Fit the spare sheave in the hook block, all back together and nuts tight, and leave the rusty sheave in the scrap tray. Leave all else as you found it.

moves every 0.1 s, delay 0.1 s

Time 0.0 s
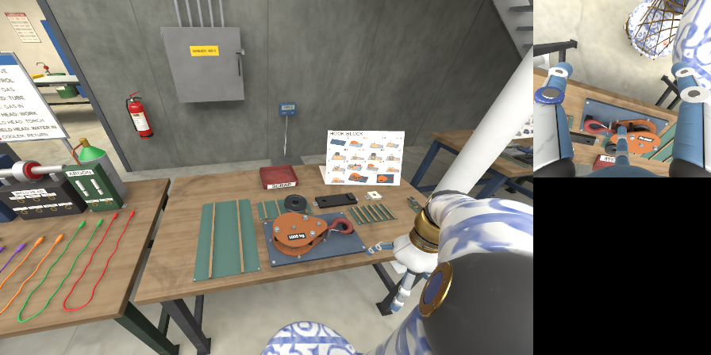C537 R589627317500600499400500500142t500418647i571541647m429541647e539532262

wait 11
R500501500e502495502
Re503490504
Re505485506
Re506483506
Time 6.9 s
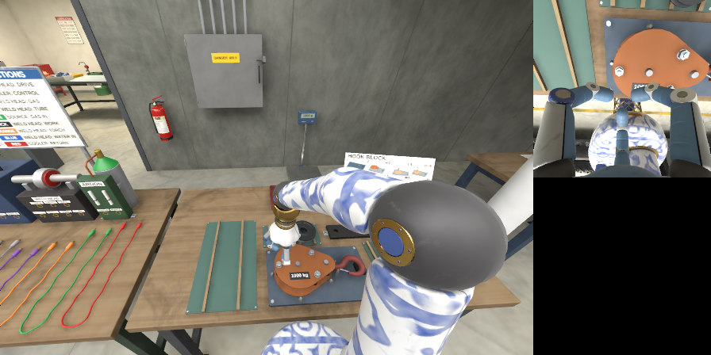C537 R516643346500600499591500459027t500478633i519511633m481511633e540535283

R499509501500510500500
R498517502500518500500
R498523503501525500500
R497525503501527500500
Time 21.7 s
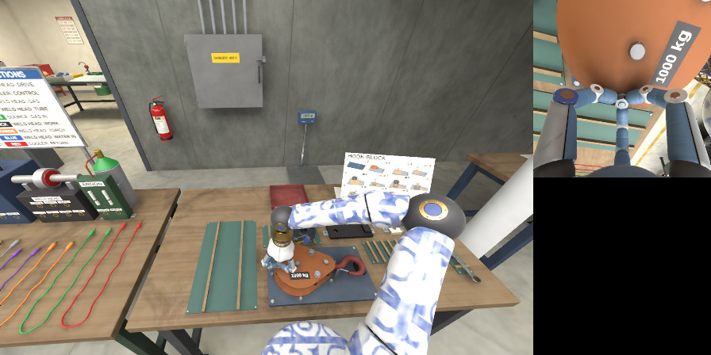C537 R514667347500600501467501405018t500483632i513507632m484510633e582570318

R500500500500561501500m498500498e484479493
R499500499499560501500m499500499
R500500499499560501500i502501500
R500500500500560500500t500499500e480482491
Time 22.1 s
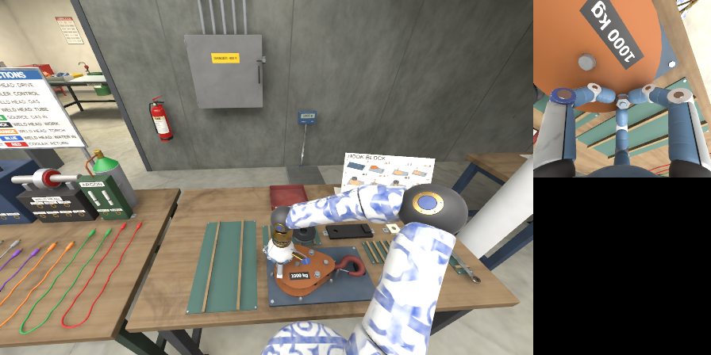C537 R514667347500600500406500467022t500481632i515509632m482510632e575561315

R499499500500559500500
R499499500500559501500
R500500500500560501500i501500501m500501501e479484491
R500500500500560500500
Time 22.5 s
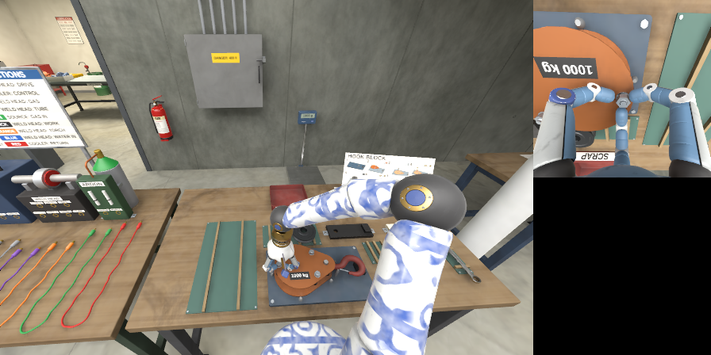C537 R514667347500600500415500553024t500480632i517510632m482510632e566553311

R500499500500560500500
R499499500500560501500e481489492
R500500500500560501500
R501500500500560501500
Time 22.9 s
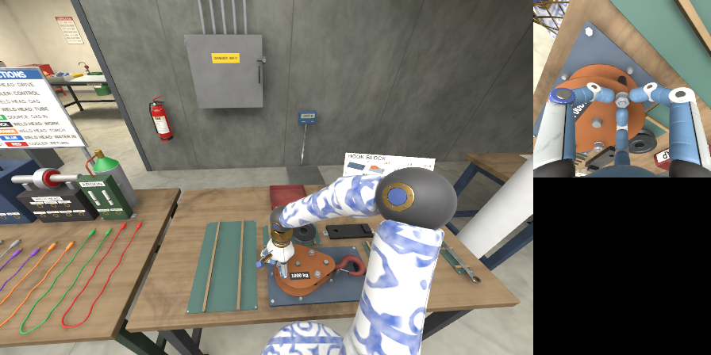C537 R514667347500600500488500599025t500480632i518510633m482511633e556547307

R500499500500560500500
R499499500500559500500e484495494
R500500500500560501500
R500500500500560501500
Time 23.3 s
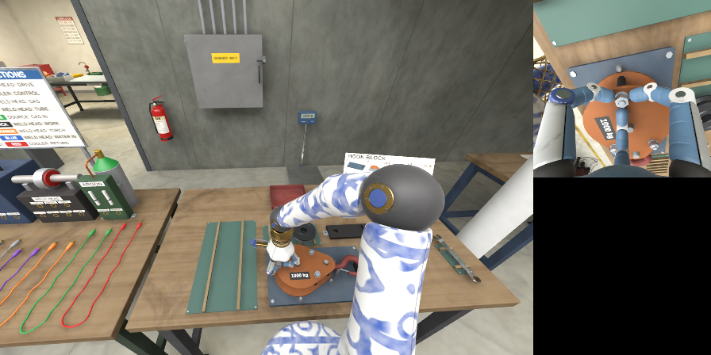C537 R514667347500600500570500571025t500480632i518510633m482511633e548544304

R500499500500560500500
R500500500500560500500
R500500500500559500500
R500500499499559500500e489498497
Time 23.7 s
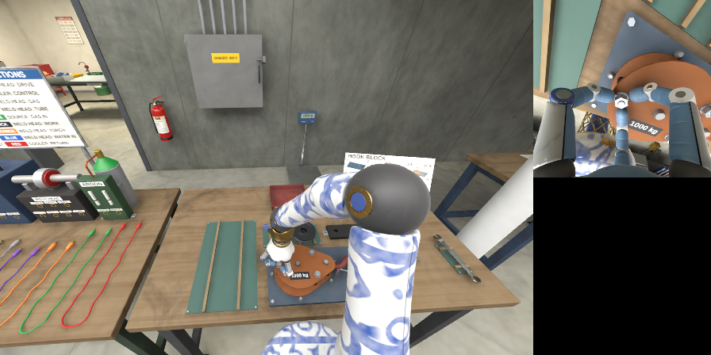C537 R514667347500600500599500489025t500480632i518510633m482511633e541542302

R500499500500555500500
R500500500500535500500
R500500500500513500500
R500500500
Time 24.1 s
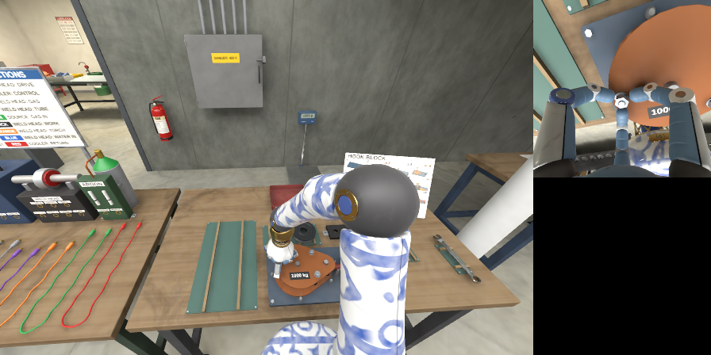C537 R514667347500600500573500432025t500480632i518510633m482511633e537541300

hold
Rt500503501i497499500m503498500
R500500500500499500500t500505501i495498500m505497500
R500500500500497500500t500505500i495498500
R500500500500495500500t500504500i495497500m505497500
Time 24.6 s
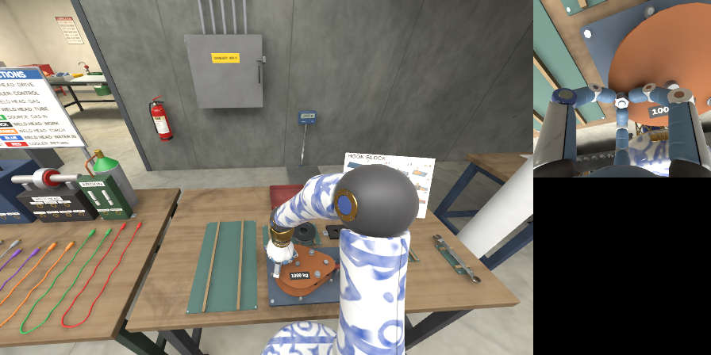C537 R514667347500600500573500432020t500482633i516509633m484509633e537541300

R500499500500493500500t500499500i498498500m501499500
R500499500500487500500t500502498i497498497m504498497
R500500500500478500500t500505496i494496494m507496494
R500500500500462500500t500507496i491495493m509495493
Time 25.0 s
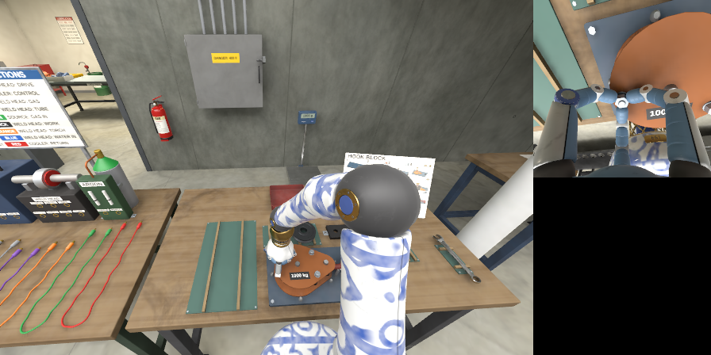C537 R514667347500600500581500441015t500484633i513508633m486508633e537541300

R501499500500448500500e514502504
R501499500500442500500t500505497
R501499500501440500500i493495495
R500499500501440500500m508497495e516504504
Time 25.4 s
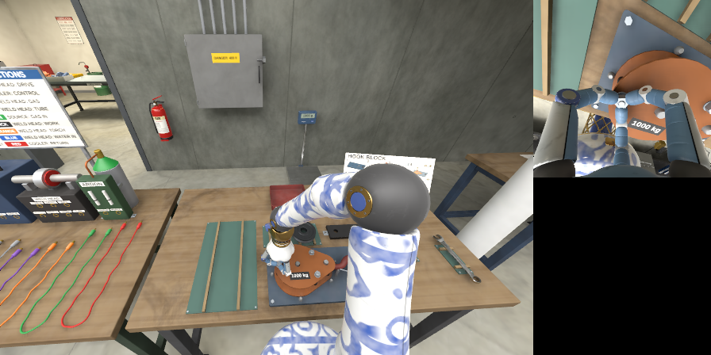C537 R514667347500600500600500506012t500486632i511507632m487506632e542542302

R501499500500440500500
R501499500500441500500
R501499500500441499500e518506506
R501499500500440499500
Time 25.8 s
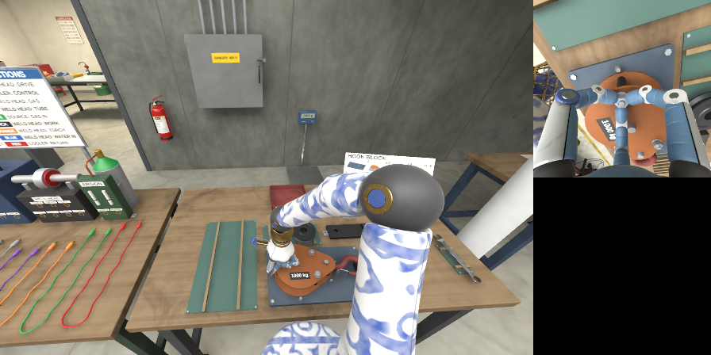C537 R514667347500600500558500582012t500485632i512507632m488506632e548544304

R501499500500441500500
R501499499500441500500e522509508
R501499500500441500500
R502499500500440500500
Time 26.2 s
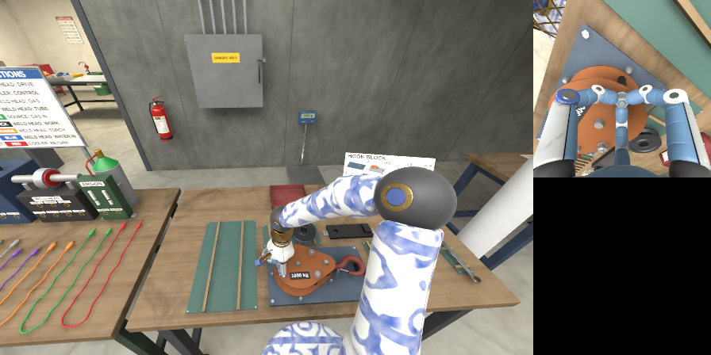C537 R514667347500600500473500596012t500486632i512507632m488507632e557547307

R501499500500440499500e523514508
R501499500500440499500
R501499500500441500500
R501499500500441500500e523518509
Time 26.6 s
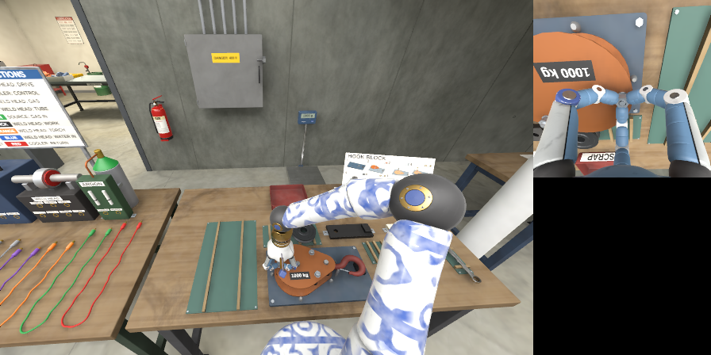C537 R514667347500600500408500539012t500486632i512508632m488507632e567553311

R502499500500440499500
R502499500500440499500
R501499500500441500500i493493494m508497495e519521509
R501499500500440500500
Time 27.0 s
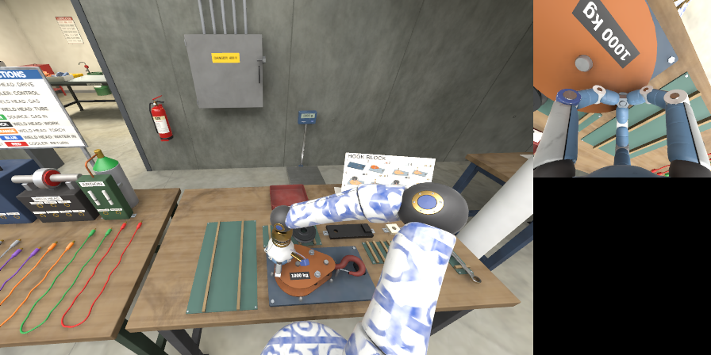C537 R514667347500600500412500453012t500487631i512509632m487507632e575561315

R502499500500440499500t500503497e517522508
R502499499500441499500m509496494
R502499499500445500500i493493494
R502499500500465500500
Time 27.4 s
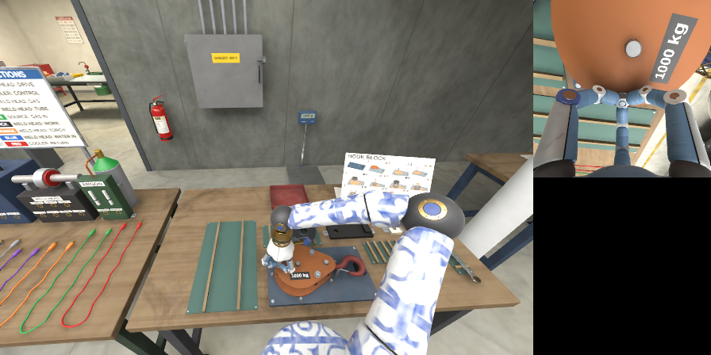C537 R514667347500600500481500402012t500486631i512508632m487508633e583571319

Ri494494495
hold
hold
R501500500500500500500i494495495
hold
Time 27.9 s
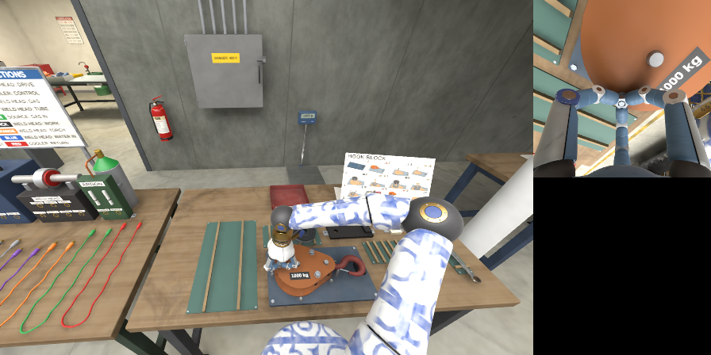C537 R514667347500600501512501401012t500486631i511507632m487507633e584573319

hold
hold
R501499500499503500500t500502498i496497497m507498496
R502499500499506500500t500501500i499499500m501500500
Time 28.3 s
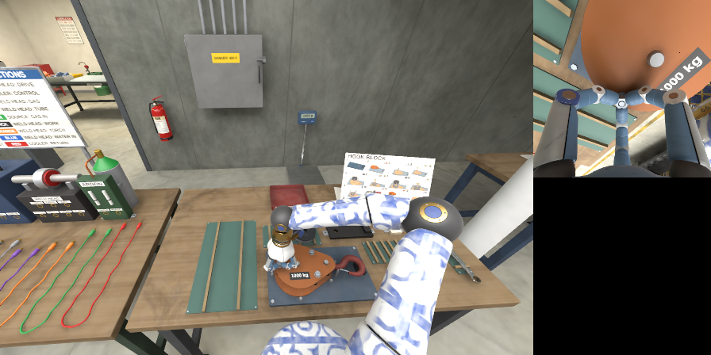C537 R514667347500600501513501401012t500486631i511507632m487507633e584573320

R502499500500513500500t500499500i501500500m499500500
R501500500500523500500t500498500i501501500m499500500
R500500499499539500500t500497500i502501500m499500499e492488496
R500500499499553500500t500497500i503502500m499500499
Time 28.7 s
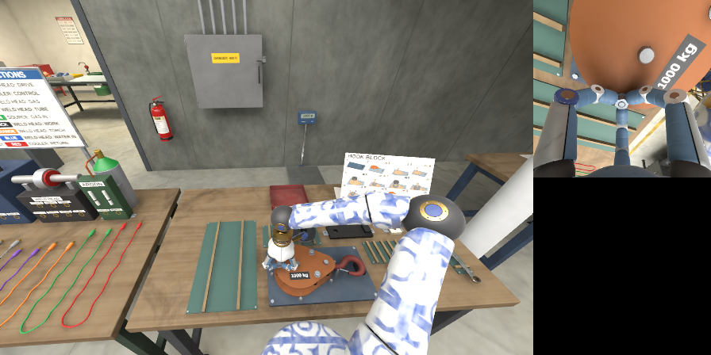C537 R514666348500600501487501401016t500484631i512508632m484509634e583571319

R500501500500560500500t500497500i503502500m498500499e485480493
R499500500500561500500
R499500499500560501500
R500500499500561501500i502501500e482480491
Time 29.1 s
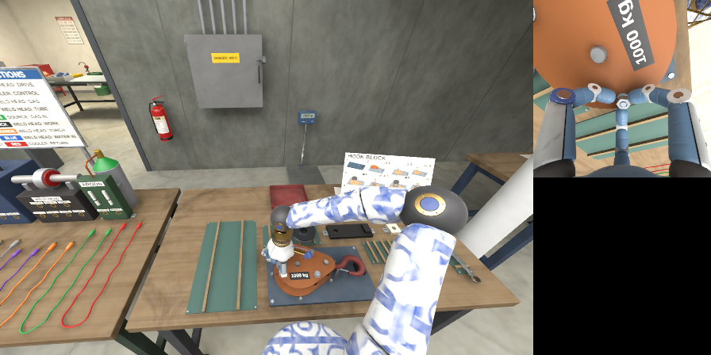C537 R514666347500600500416501446022t500481631i515509632m482509633e577563316

R500500500500560501500t500499501m500501500
R500499500500560501500
R499499500500560500500i501500500e479483491
R499500500499560500500
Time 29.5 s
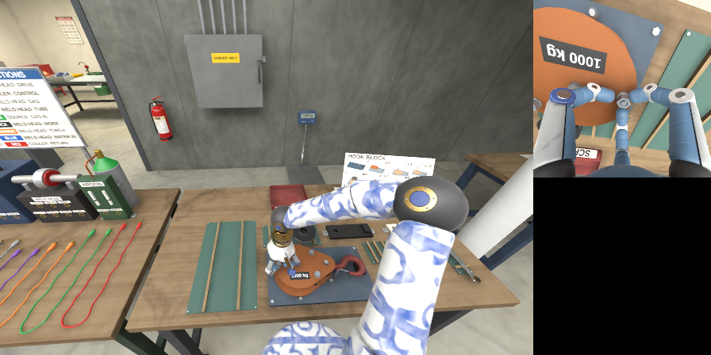C537 R514667347500600501405500533024t500480632i517510632m482510633e568554311

R500500500499560501500
R500499500500559501500
R500499500500560500500e480489491
R500500500500560500500
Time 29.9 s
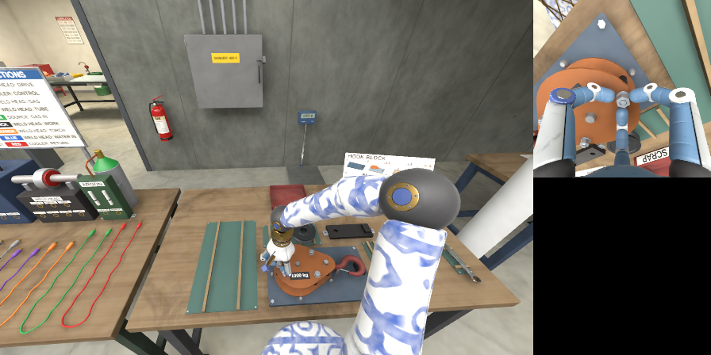C537 R514667347500600500466500594024t500480632i517510632m482510633e558548308

R500500500500560500500
R499499500500560501500
R500499500500560501500e484494494
R501500500500560500500
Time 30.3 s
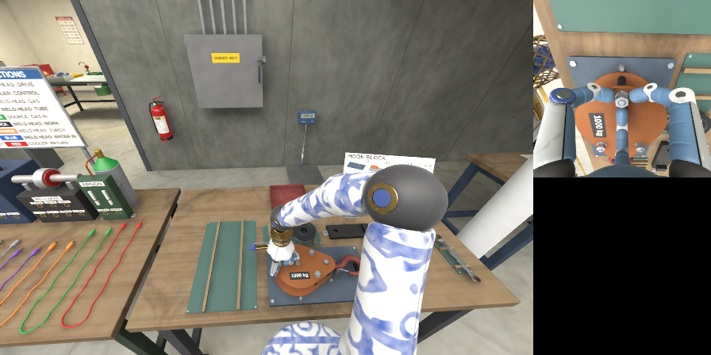C537 R514666347500600500553500585024t500480632i517510632m482510633e550544304

R500500500500559500500
R499500500500559500500
R500500499500560500500e488497495
R500499500500560500500
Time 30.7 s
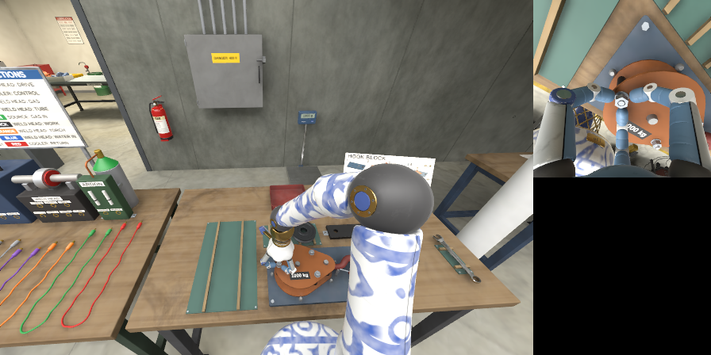C537 R514667347500600500599500512024t500480632i517510632m482510633e542542302

R500500500500560500500
R499500500500555500500
R500499500500534500500
R501499500500513500500
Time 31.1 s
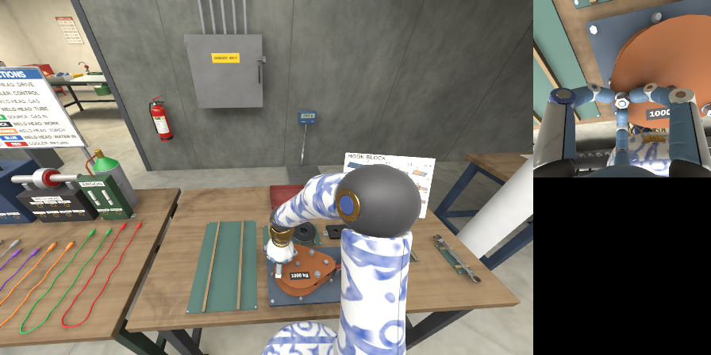C537 R514667347500600500576500435024t500480632i517510632m482510633e537541300

hold
hold
R500500500500498500500t500503500i498499500m503498500
R500500500500497500500t500505500i496498500m505497500
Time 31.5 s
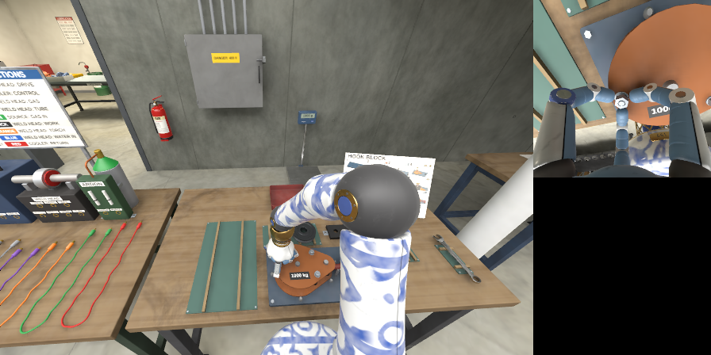C537 R514666347500600500573500432024t500480632i517510632m482510633e536541300

R500500500500496500500
R500500500500493500500t500504500i496498500m505497499
R500500500500486500500t500499500i496497500m500500499
R500500500500478500500t500498500i498499500
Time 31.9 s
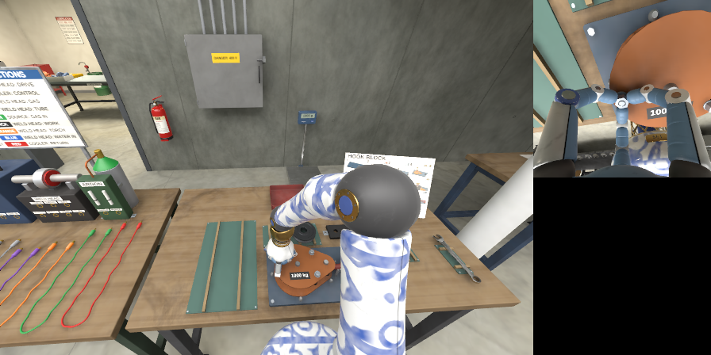C537 R514666347500600500579500438015t500484633i513508633m486508633e537541300

R500500500500462500500t500502498i498498498m504498497e510501503
R500500500500448500500t500506497i494497495m508495495
R500499500500442500500t500507496i492495493m510494494
R500499500501441500500e515503505
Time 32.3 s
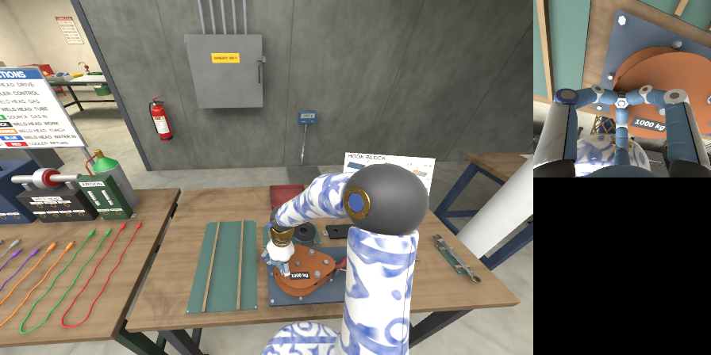C537 R514667347500600500600500496013t500485632i512508632m487507632e540542301

R500499500501440500500i493495495
R501499500500441500500m508496495
R501499500500440499500e518505506
R501499500500441499500
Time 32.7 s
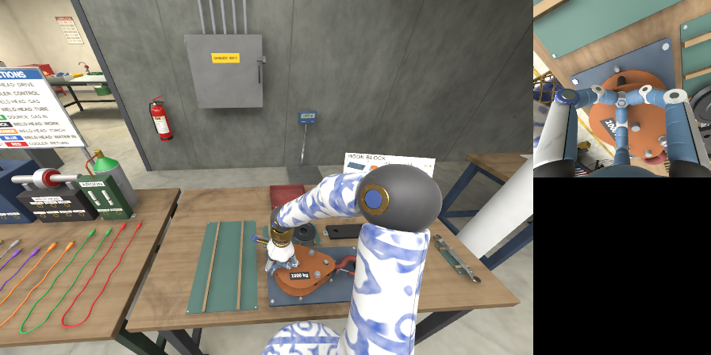C537 R514667347500600500566500575012t500485632i512507632m488507631e546543303

R501499500500441500500
R501499500500441500500
R501499499500440500500e523510508
R501499499500440500500
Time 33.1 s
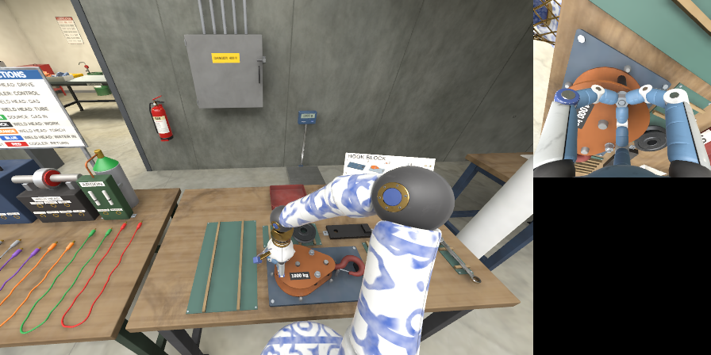C537 R514667347500600500484500599012t500485632i512507632m489507632e554546306

R501499500500440500500
R501499499500440499500e523515509
R501499499500440499500
R502499500500440500500
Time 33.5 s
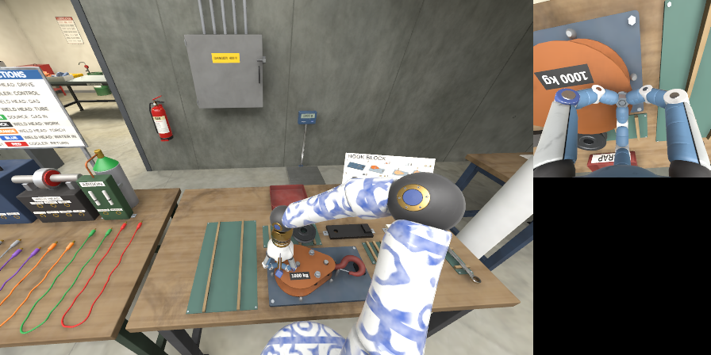C537 R514667347500600500413500549012t500486631i512508632m488507632e564551310

R502499500500441500500
R502499500500440499500e522520509
R502499500500440499500m508495494
R502499500500440500500i492494494
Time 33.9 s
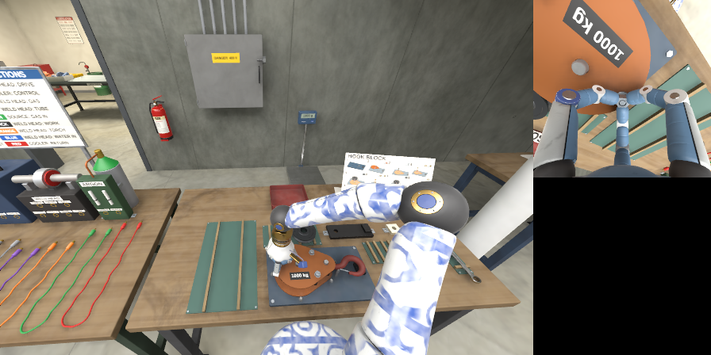C537 R514666347500600500407500463012t500486631i512508632m488508632e573559314

R502499500500441500500e518521508
R502499500500440499500t500504498
R502499500500440499500
R502499500500445499500e513521507
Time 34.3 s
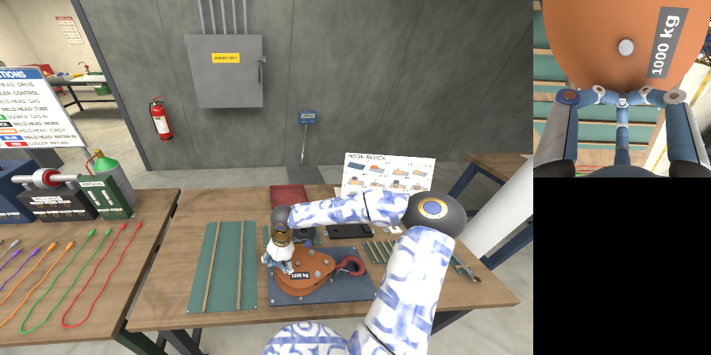C537 R514666347500600500470500405012t500486631i511508632m487508632e581568317

R502499500500465500500m510495493
R502500500500488500500
Ri494495495
hold
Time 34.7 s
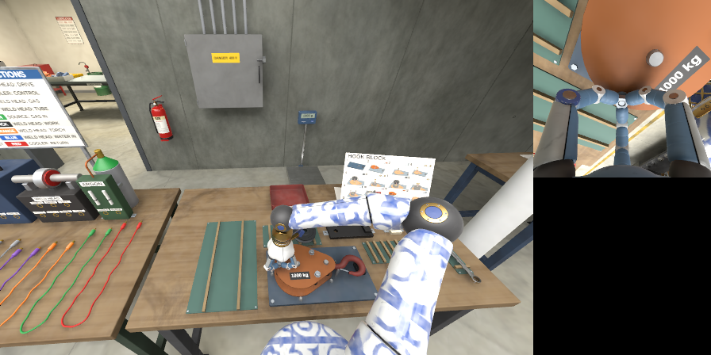C537 R514666347500600501512501401012t500486632i511508632m487507632e584573320

R501500500500500500500
hold
hold
hold
R501499500499503500500t500504498i495496496m509496495
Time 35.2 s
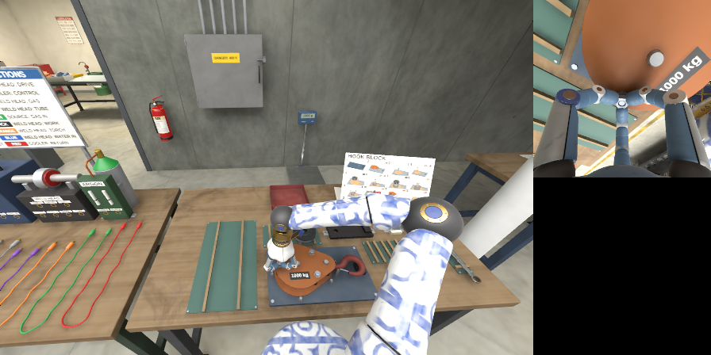C537 R514666347500600501513501401012t500486632i511508632m487507632e584573320

R502499500499506500500t500501499i498498498m504498498
R502500500499513500500t500499500i500501500m499500500
R502500500499523500500i501501500
R501500500500539500500t500498500i502501500m499500499e492487496
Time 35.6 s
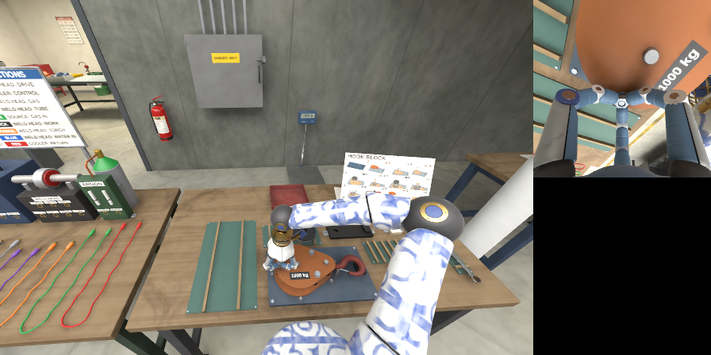C537 R514666347500600500499500400015t500485632i512508632m486509633e584572319

R500500499500553500500t500498500i502501500m499500499
R500500499499559501500t500496500i504502500m497500499
R500500500499562501500e484480492
R500500500500562500500m498500499
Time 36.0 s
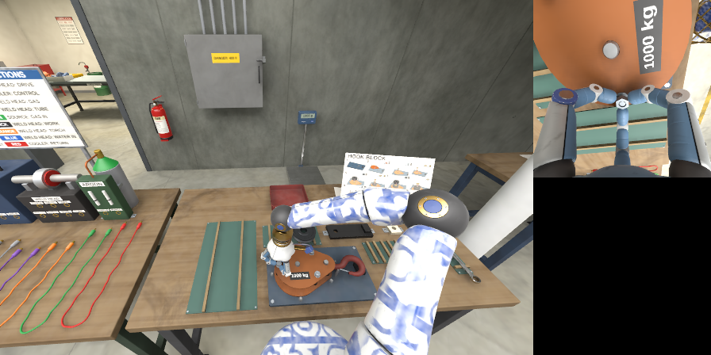C537 R514666347500600500430500428021t500482632i515510632m483510633e579565316

R499500500500561500500i502501500m500500499e480480492
R499500499500560501500t500499500i502500500m501500500
R500500500500560501500m500500501
R500500500499559500500e479484491
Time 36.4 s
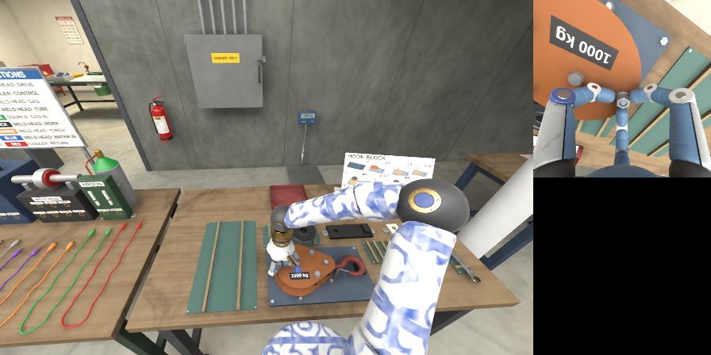C537 R514666347500600501401500511024t500480632i517511632m482510632e571556313

R499499500499559501500
R500499500500560501500e479486491
R501500499500560500500
R500500500500559500500
